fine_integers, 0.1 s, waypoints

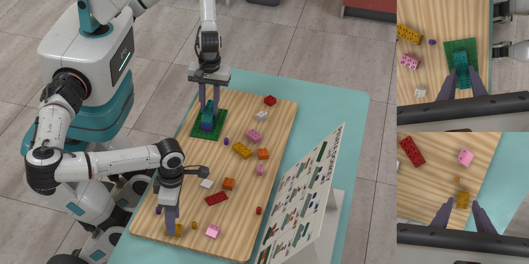R 401 -389 55, 0 0 -100, 10 -100 0, 49. L 393 89 76, 1 -1 -100, -100 1 -1, 31. Base. Camera 734 -1436 1348, -18 73 -66, 97 24 0
40120,-38922,5541,31371,1551,-27,4946,39284,8911,7577,-22134,22275,-196,3051,0,0,0

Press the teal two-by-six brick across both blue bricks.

40258,-38903,5499,31366,1552,-59,4946,39033,9329,5934,-22171,22290,0,2045,0,3,1
